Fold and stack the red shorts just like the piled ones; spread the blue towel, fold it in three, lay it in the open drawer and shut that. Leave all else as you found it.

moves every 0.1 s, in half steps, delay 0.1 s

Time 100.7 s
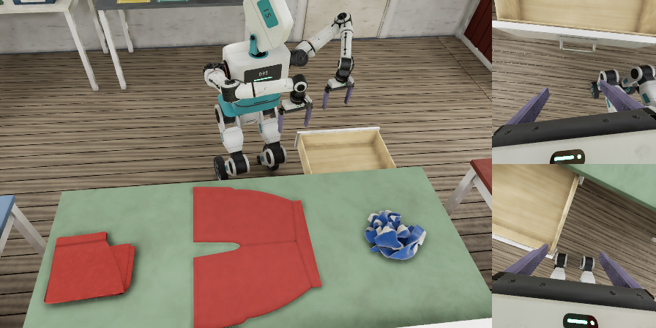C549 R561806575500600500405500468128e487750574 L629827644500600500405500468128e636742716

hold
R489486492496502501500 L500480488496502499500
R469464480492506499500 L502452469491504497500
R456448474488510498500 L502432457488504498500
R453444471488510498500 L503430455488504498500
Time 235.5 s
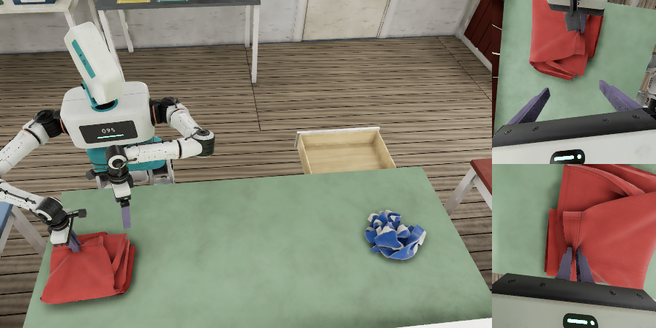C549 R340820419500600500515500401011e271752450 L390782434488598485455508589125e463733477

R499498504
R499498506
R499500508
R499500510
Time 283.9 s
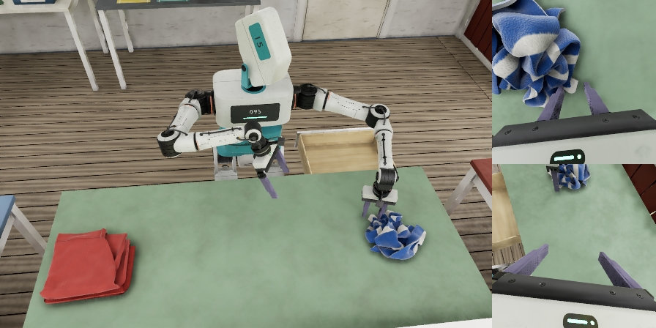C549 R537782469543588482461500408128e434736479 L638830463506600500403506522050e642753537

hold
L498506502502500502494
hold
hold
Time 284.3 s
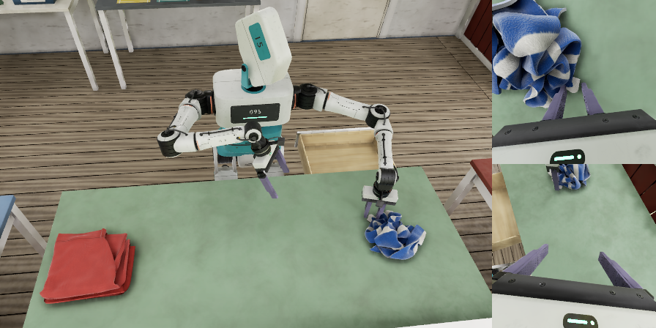C549 R537782469543588482461500408128e434736479 L638830463506600500403506522038e642753537

L498506502500502502493
hold
L496506503502500502500
L496506503502500502494
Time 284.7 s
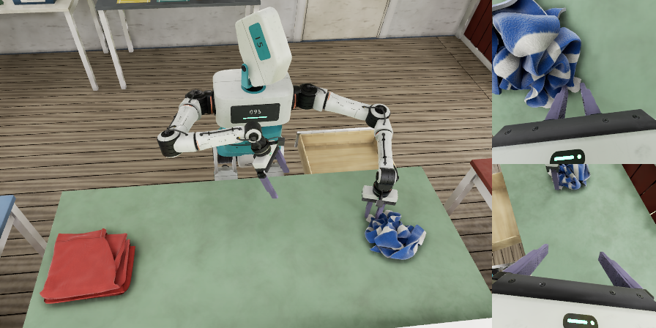C549 R537782469543588482461500408128e434736479 L638830463506600499403506522031e642753537

L498506500
L498506500502500502493
hold
hold
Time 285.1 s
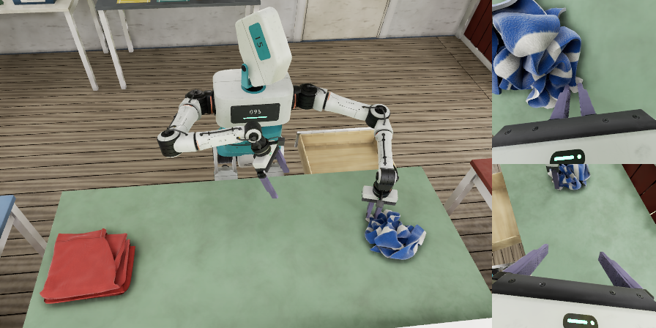C549 R537782469543588482461500408128e434736479 L638830463506600500403506522019e642753537

L498506502500500502492
hold
hold
L498504502502500502495
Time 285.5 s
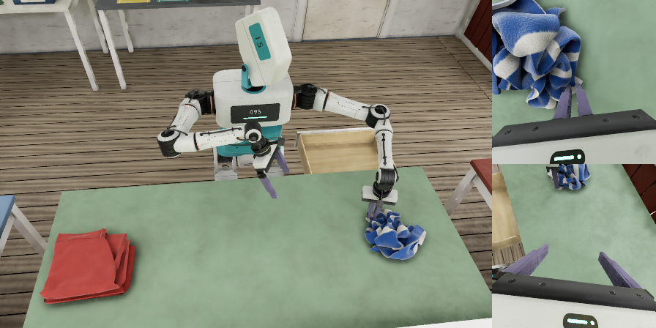C549 R537782469543588482461500408128e434736479 L638830463506600500403506522012e642753537

hold
hold
hold
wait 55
R490500501500498500500 L496492503500498502500
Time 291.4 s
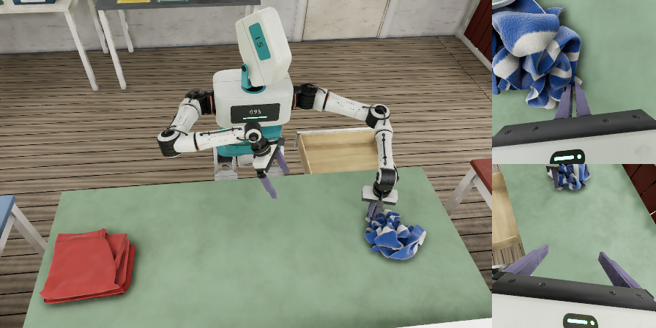C549 R537782469543588482461500408128e434736479 L638830463505600500403505522009e642753537

R480500503 L493482505499496504500
R477500506500498500500 L489476506499496504500
R477500506500496500500 L489474508501496504500
R479502505 L489474506501496506495
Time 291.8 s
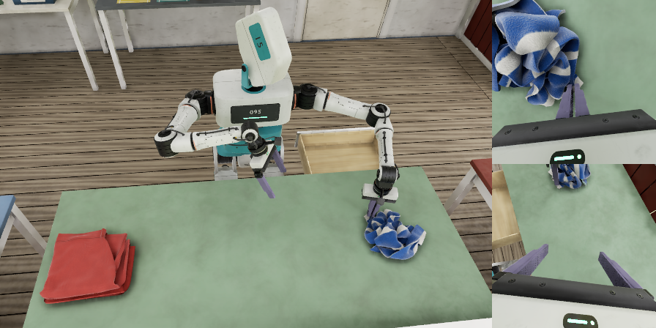C549 R534782469544588482462500407128e431736480 L637827464503600500402503520005e642752538

R477502506500498500500 L487478506501496506500
R477502506500496500500 L479486507500494502500
R476502504500496502500 L469492511500494500500
R478504503 L465494511500494500500
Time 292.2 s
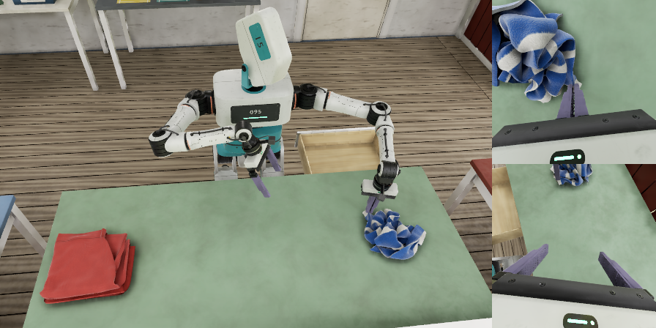C549 R528782471544588484465500406128e424738482 L632822465500600500401500515003e643751540

R479504505500498502500 L467496509500494500500
R477504506 L467496509500494500500
R477504506500498502500 L465496509500492502500
R477502506500496502500 L465496509500492502500
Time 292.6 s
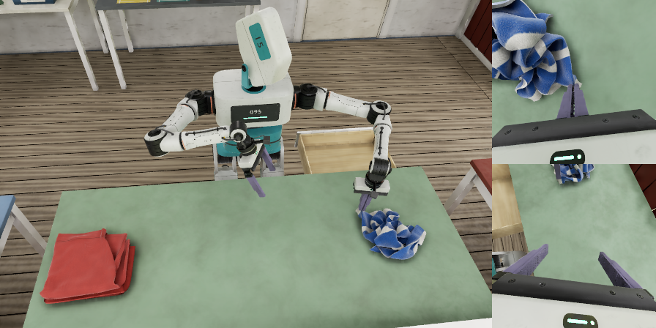C549 R523783472543589484467500406128e420739483 L625821468501600499401501511003e643751541

R478502503 L465496511500494500500
R478504503500498502500 L463496512500494500500
R476504504502498502500 L465494509500494502500
R476504504502496502500 L465496509502494502500e499492492
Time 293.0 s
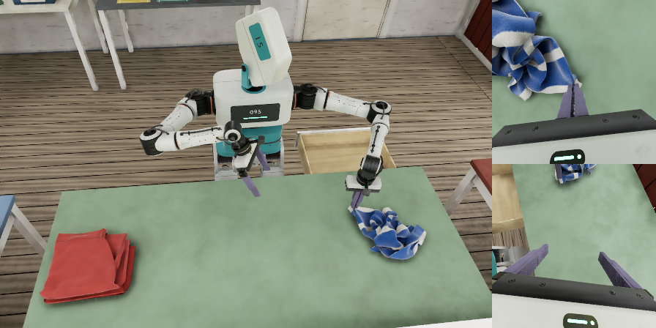C549 R518784473543589486469500405128e416740485 L617820470500600499400500506003e643751541

R477504506 L465496509502492500500
R477504506500498502500 L465496509500492500500
R478504503500498502500 L465496511500494500500
R480504503500496502500 L465498509500494500500
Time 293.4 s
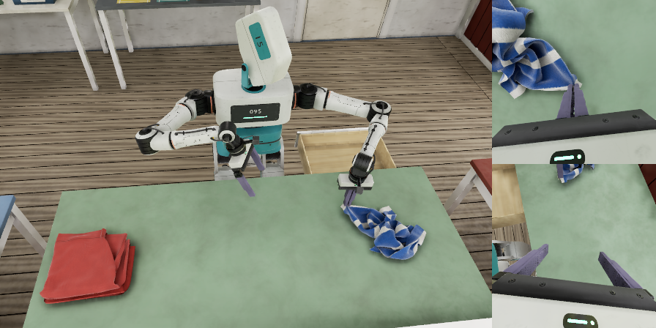C549 R513784473542590487471500404128e411741487 L609819472500600500400500500003e642750539

R480504503 L463500508
R480504503500498502500 L463502508500496502500
R482504503500496502500 L465502509500494502500
R482504503500496502500 L463502510
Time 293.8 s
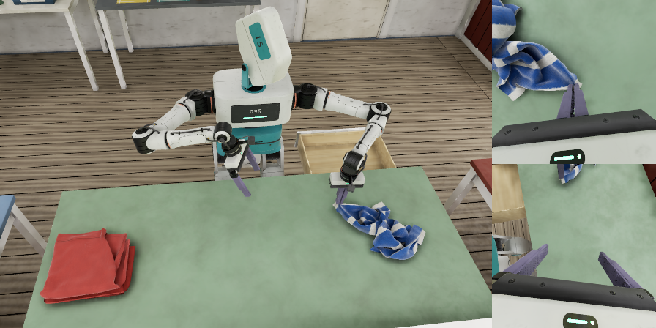C549 R509785474541590488473500404128e408742489 L601819474500600500400500497003e642750537

R482504503500496502500 L463502508500496500500
R482504503500496502500e487498510 L463502508500494500500
R482506503500496502500e484494513 L463504508500494500500e493496481
R482504503500496502500e485500510 L463502508500496500500
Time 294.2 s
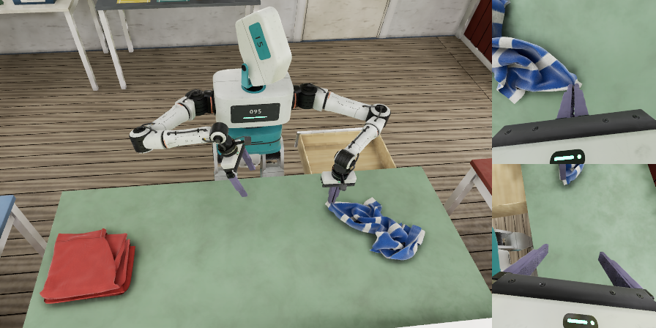C549 R505786475540591490476500403128e404742492 L593819476500600500400500493003e640750533

R482504503 L467500507500496500500
R488504502 L481502505
L492502501
hold
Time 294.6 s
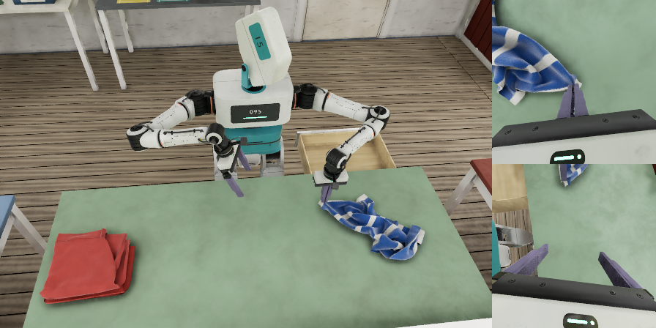C549 R502787475540591490478500403128e403743493 L587820477501600500400501491003e639750531

hold
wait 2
L502500502
hold
L500500502
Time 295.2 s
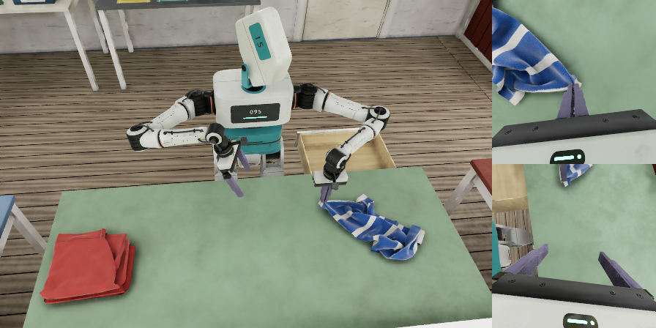C549 R502787475540591490478500403128e403743493 L587820477500600500400500491003e639750531

hold
hold
hold
R492500501500498502497 L486502498
R484500500503496504494 L471504498
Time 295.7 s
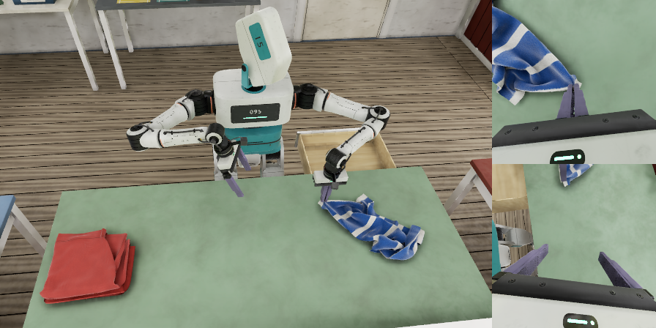C549 R501787475539591491478499402128e402742493 L586820477500600500400500491003e639750531

R479500497 L465504497
R481500497500498502491 L465504497
R482500501501498504500 L465504497
R482500501501498504497 L465504497500498502500
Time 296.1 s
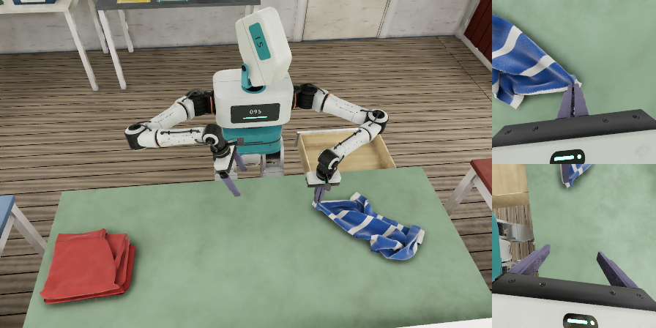C549 R497787475537592493480500402119e400743495 L579821476501600500400501491003e635751525

R482498499501498504500 L465506495
R482500499501498504497 L465506495
R481500497501498504500 L465504497
R480500499500498502497 L465504499
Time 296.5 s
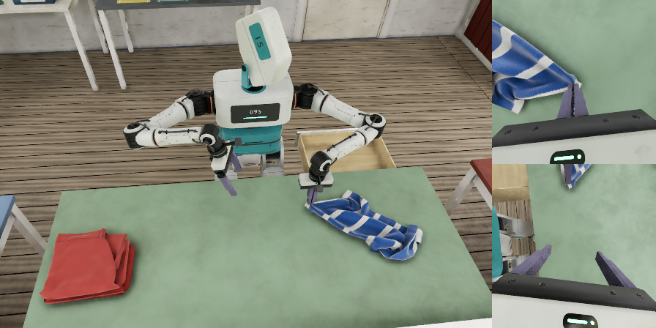C549 R493787474535593494482500402113e399743496 L571822475500600500400500490003e632752520

R480500499500498502500 L465504497
R482500501503498504500 L467506497e480496477
R486500498503496504500 L471508496
R488500498500498502495 L475510498
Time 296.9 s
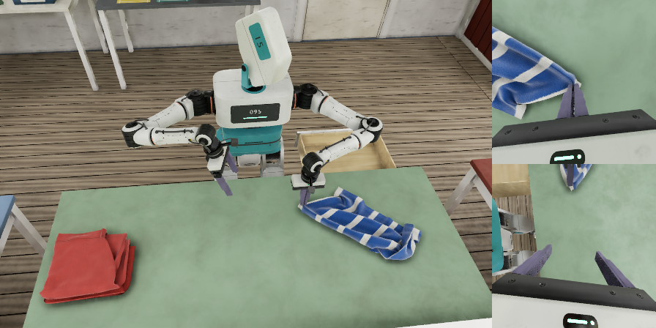C549 R489787474533594495484501401110e397743498 L564823475500600500400500490003e627752514

R490500499500498502500 L477512497
R490500499 L477514497
R488500498500498502500 L477514497
R488500500501498504495 L477512497
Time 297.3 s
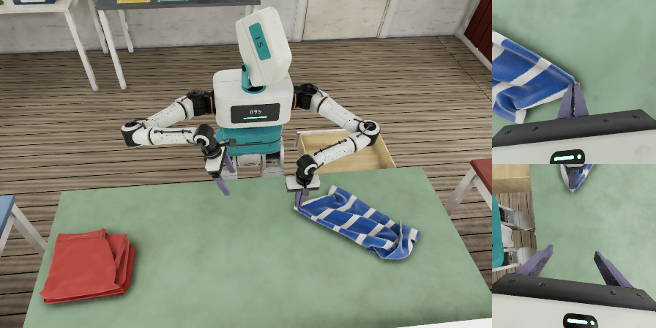C549 R487787474532595496485501401105e396743499 L559826474500600500400500490003e625753512

R490500499 L479512497
R492500499500498502500 L479512497500500500510
R494500499 L486508498500500500508
L492504499500500500520
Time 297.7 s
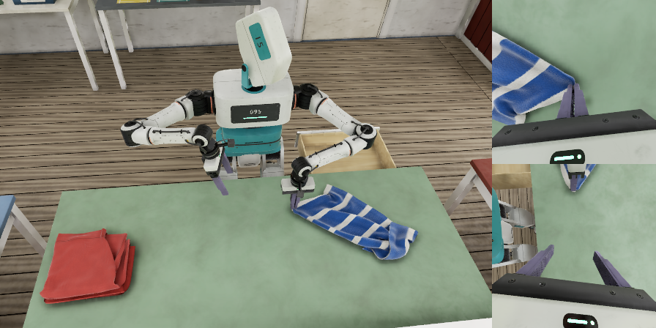C549 R484787474531595497487501401100e395743499 L555828473500600500400500491003e621754508

L496504501
L496504501500500502532
L496502499
L498500498500500500513
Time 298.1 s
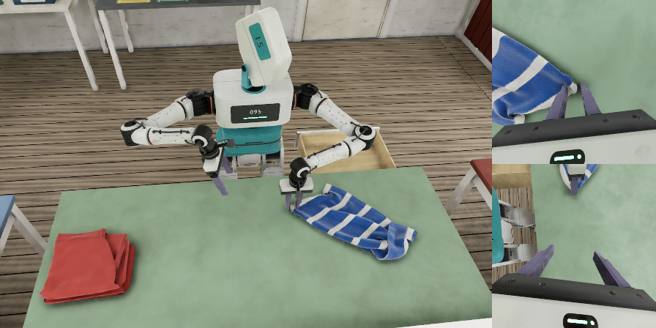C549 R484787474530595497487501401100e395743499 L554829473500600500400500491035e620755508

L496498501
R500500500500498500493 L496492501
R506504501498498502500 L502474502500504500500
R512508502499496504487 L511458504500506500500
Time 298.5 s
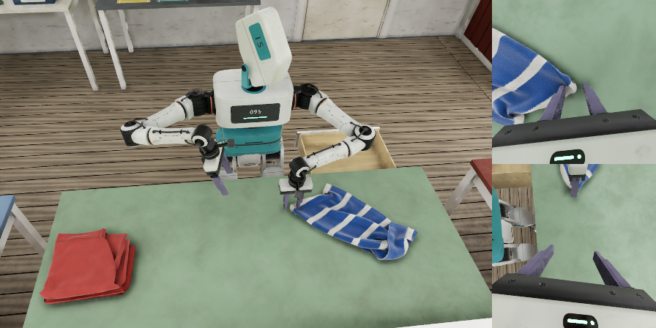C549 R485787474530595496487500401100e396743499 L553826474500600500400500492045e620754508

R514508502501496504500 L513452506500508500500
R514508500501496504493 L513450506500508500500
R514508500501496506500 L511450506500508500500
R518508501501496506497 L515454508500508500500
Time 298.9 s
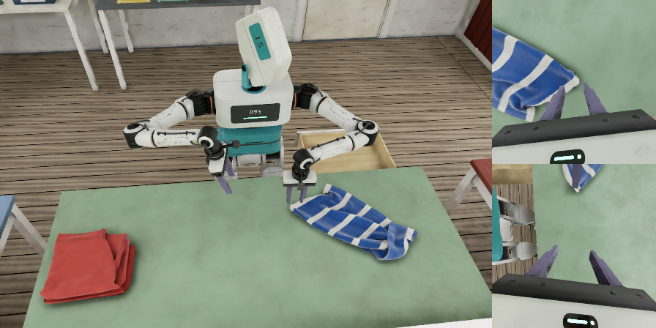C549 R488789474527596498491500400080e399743496 L556817475500600500400500497045e622750509

R537510503501494504500e535490475 L534466509500512500500e526480524
R555514502501494504497 L554476512502520500500e536482539
R565514502501494504500 L565482513502522500500
R565514502501494506496 L565482513500522500500
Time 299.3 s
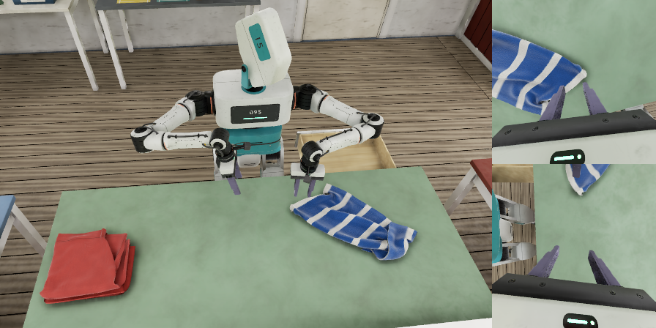C549 R499792475523597500495501400074e411742488 L566809477500600500401500511045e630746518

R563514503499494506500 L563480513500524500500
R563516503499494504497e563488473 L563482513500524500500
R563516503501494504500e565490476 L563482513500522498500
R563514501501494504497 L563482513500522498500
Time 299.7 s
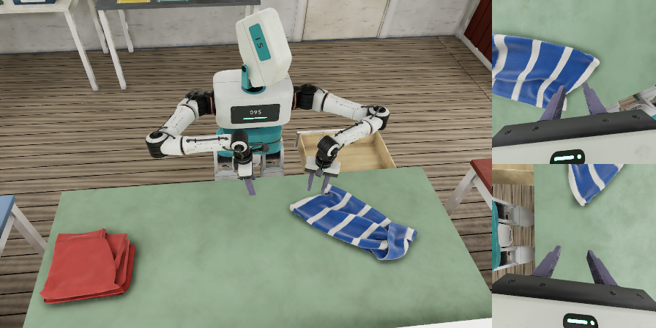C549 R513795475518598501500501400067e427740481 L580805480500600500404500528045e638745529

R565516500499494504500 L563482513502522500500
R565514502499494504496 L563480513502522500500
R563514503501494504500 L563482513500522500500
R559514501501494504500 L559484514500520498500
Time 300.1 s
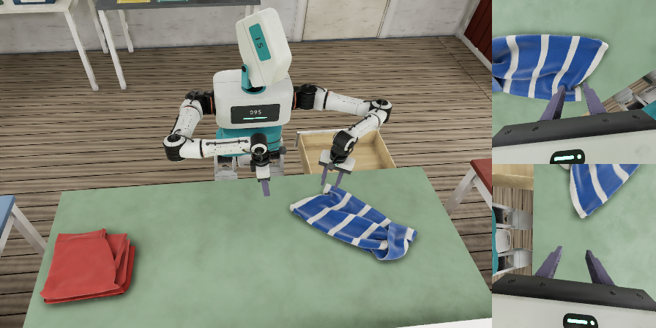C549 R527798476514599502505501400060e443740478 L594801483499600500410499544045e643746540

R536510501 L536490509500512498500
L512496502
hold
hold
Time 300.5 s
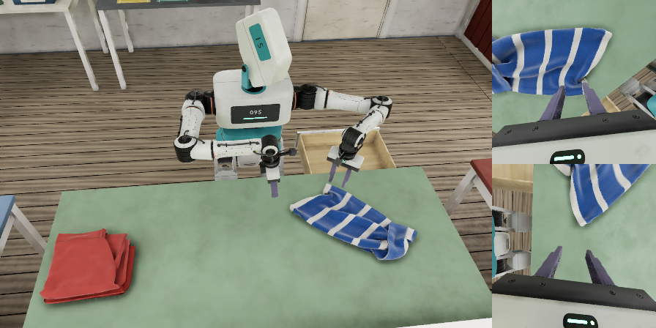C549 R532800476513599502506501400060e448740477 L599799485500600500413500549045e644746543

R518512499498486500500 L499514510
R536524495496472501496 L499526522500498498500
R542528494496468501500 L500530528500496498500
R542526494494468501494 L500528528498496498500
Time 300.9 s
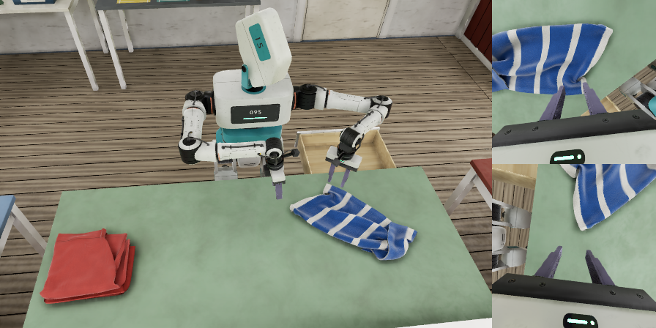C549 R537803475513599502520500402060e452742477 L599803488501600500412501548045e644747545

R540528494494466501500 L500528528498496498500
R541528492496466501500e541510504 L500530528500496498503
R541528492496468501500e541510506 L500530526500496498500
R540528494494468501500e544510508 L498528529500498498500
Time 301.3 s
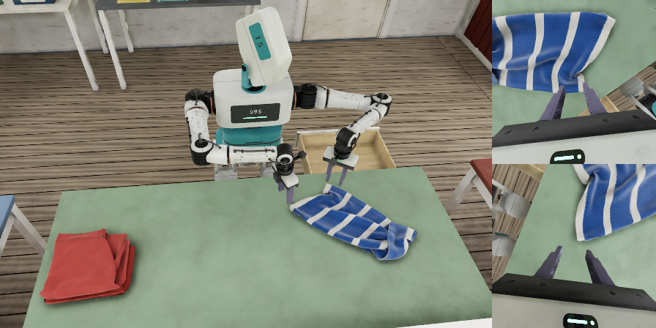C549 R547810474511599502547497412054e465745478 L599810495503600498411503545045e646748552

R540528494494468501496 L500528528500496498500
R542526494496468499494 L500528526500496498500
R542528494496468501500 L500530528500496498500
R537526492494470501500 L500526526500498498500
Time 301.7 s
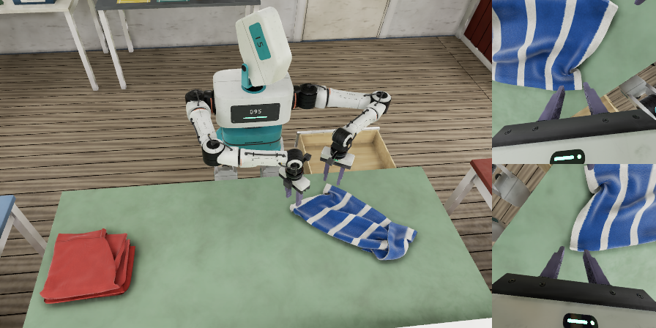C549 R555815473510600502565495424048e472748480 L599816500504600498410505543048e647750556

R524516496496482499500 L500516516
hold
R500500498500500500500
hold
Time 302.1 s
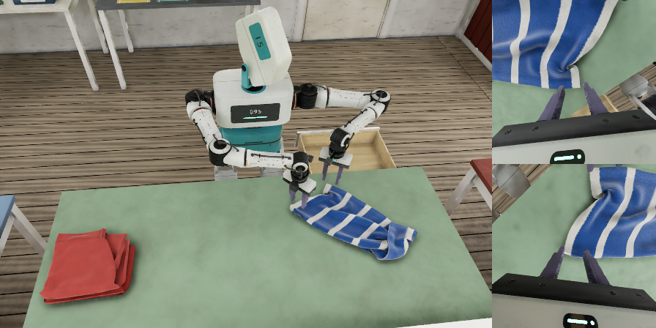C549 R559818472509600501573494432048e478750482 L599819503505600498410505542048e647750559

hold
R497512505500494500500 L498512500
R495524509498490500500 L496524501
R494530511498488500500 L496530501
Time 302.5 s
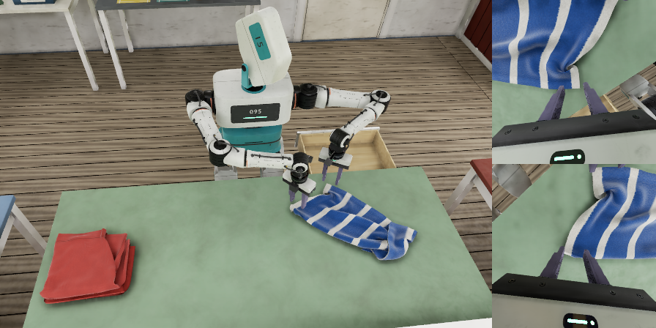C549 R558821473509600501576494435048e478752482 L598821503505600498410505542048e647751558

R496530511498488502500 L498530500498500500500
R496530511500488502500 L498528500
R496528511500490500500 L496526503
R495520505500494500500 L496520501500502500500
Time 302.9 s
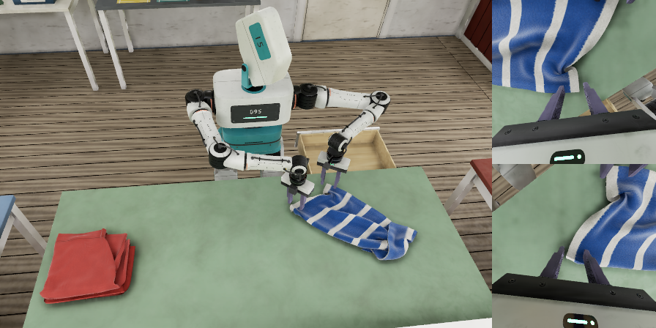C549 R558827475508600501581494442048e478754482 L598827503505600497410506542048e647752558

R498514502 L500512498
R500510500 L500510500
R500510500 L500510500
R500510500 L500510500
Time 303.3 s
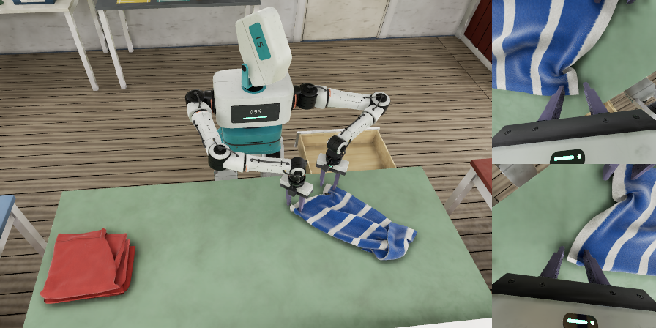C549 R557830475508600501582494443048e477756482 L598830503505600497410506543048e647753557

R500508500 L500508500
R500506500 L500506500
R500504500
hold
hold
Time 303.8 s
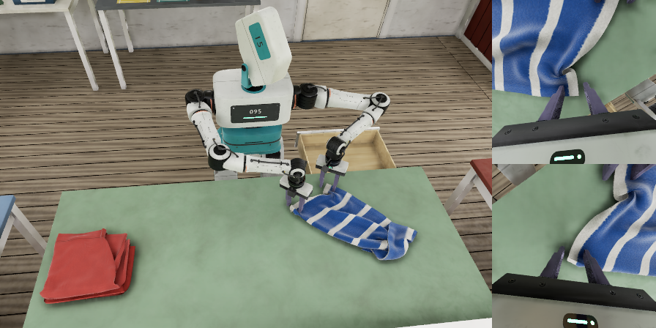C549 R557831475508600501582494443048e477757482 L597831503505600497410506543048e647753557

R500504500500500500497 L500502500500500500496
hold
hold
hold
R500502500500500502495 L502502500500500500495
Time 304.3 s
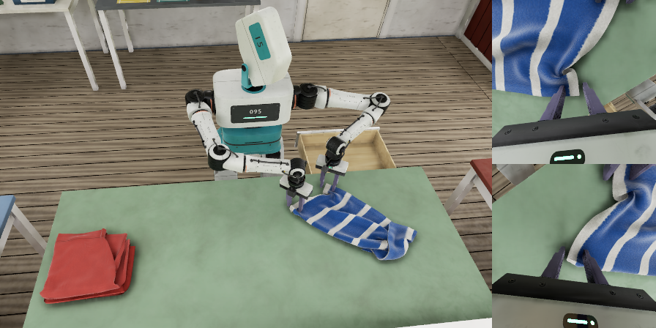C549 R557831475508600500582493443045e477757482 L598831503505600497410506543044e647753557

R502502500e504492501 L504502499
R504504497500500500495 L504502499500500500496e500498500
L506502499
R504504497500500500496 L506502499500500498495
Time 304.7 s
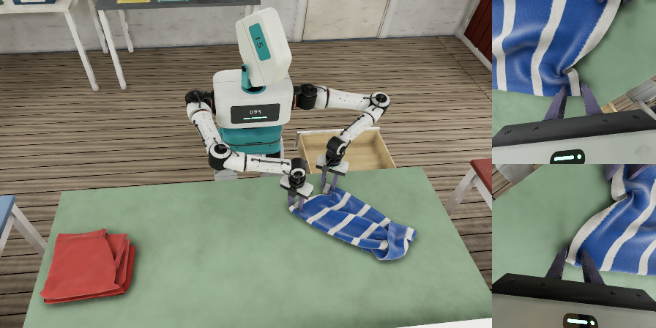C549 R558831475509600500582493443035e478755482 L598831503506600497410507543035e647753557

R504504497 L506502497
R504504497500500498496 L506502497500500498496
R504504497 L506502497
R504504497500500498495 L506502497500500498495
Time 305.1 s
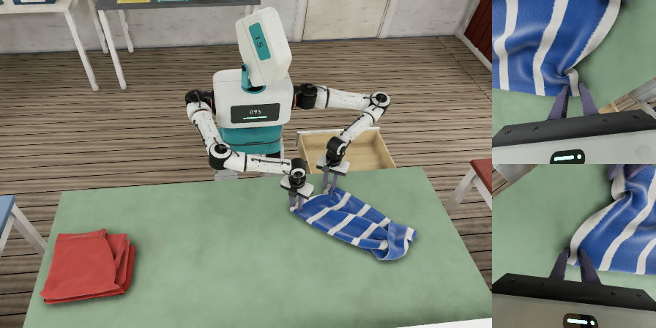C549 R559831474510600499582491443027e478756482 L599831502507600496410508543026e647753557

R506504497 L506502497
R504504497500500498496 L506502497500500498495
R504504497 L506502497497500496500
R504504497497500496495 L506502497497500496495
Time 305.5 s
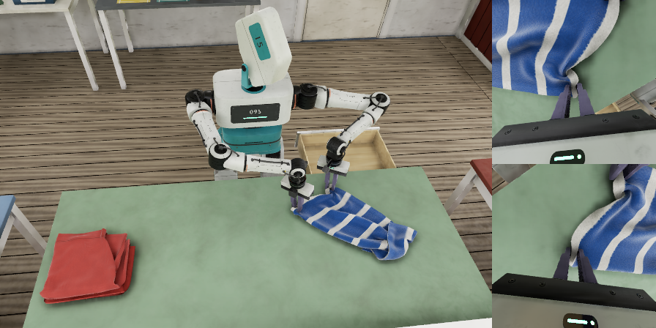C549 R560831474511599498582490443018e478756482 L600831502509599495410511543017e647753557

R506504497497500494500 L506502497497500494500
R503504495497500494495 L506502497497500494497
R505504495497500494500 L506502497497500494500
R504504497497500496497 L506502499497500494497
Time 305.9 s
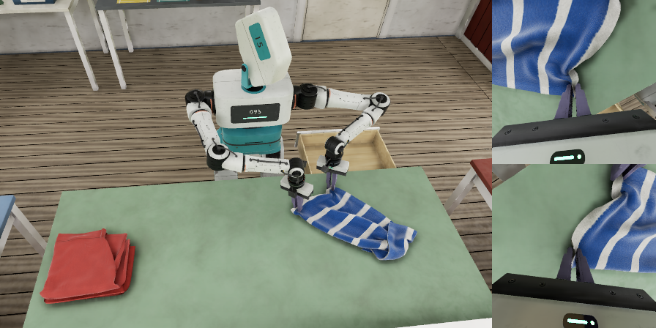C549 R561831473516599496581485444010e476756481 L601831501513599493411515543009e647753556

R504502497497500496500 L504502499499500494500
L504502499
R502504498
hold
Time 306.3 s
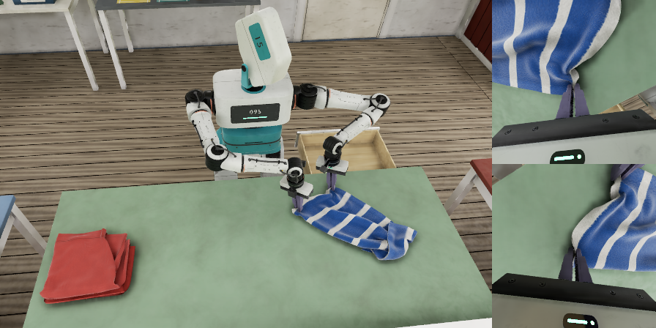C549 R561831472517598494581482444006e475756481 L602831501516598492411518543005e647753555

L502502498500500500509
L502502498500500500490
hold
L500502500
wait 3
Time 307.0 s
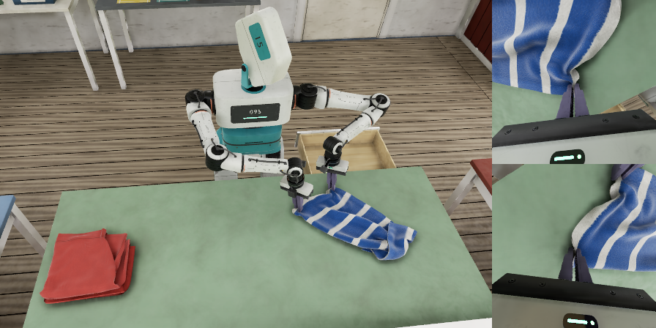C549 R561831472517598494581482444006e475756481 L602831501516598492411518543005e647753555

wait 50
R498488498500504500500 L498488500500502500500
R493474497500506500500 L498474498500506500500
R491468497500506500500 L496468499500508500500
R491468497500508500500 L494468499500508500500
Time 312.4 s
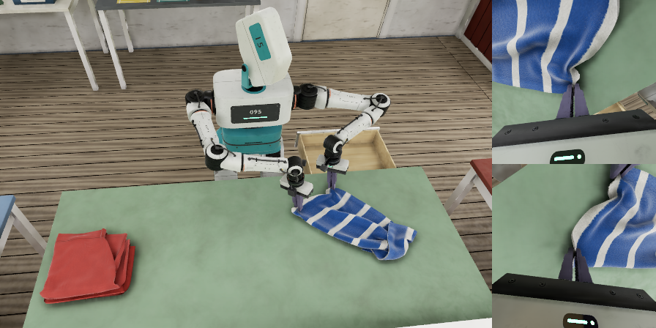C549 R560827472517598494579482442006e474754480 L602827501516598492412518545004e647752556

R493470495500508500500 L496470499500508500500
R493470495500508500500 L496470499500508500500
R491470497500506500500 L496470499500510500500
R491470497500506500500 L496470499500510500500
